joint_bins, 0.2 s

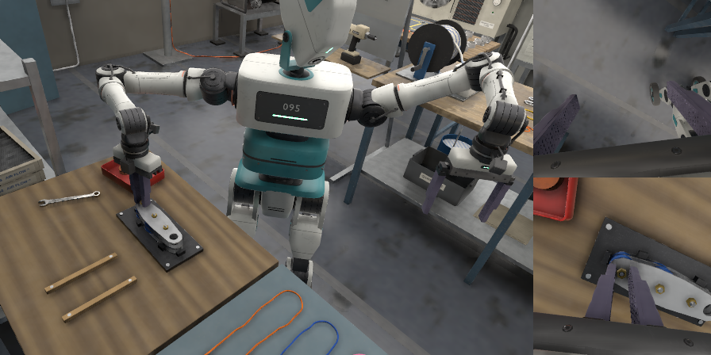R joints 54 86 -49 124 -90 95 -120, 341 -386 74, 1 0 -100, 40 92 0, 19. L joints -12 125 18 96 124 -90 16, 398 429 242, 0 0 -100, 0 -100 0, 128. Torso joints 371. Base. Camera 1155 -7 845, -79 -3 -61, -11 99 9

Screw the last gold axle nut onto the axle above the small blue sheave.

128 126 129 126 128 131 106 0 128 128 128 128 128 128 128 255 128 128 128 128
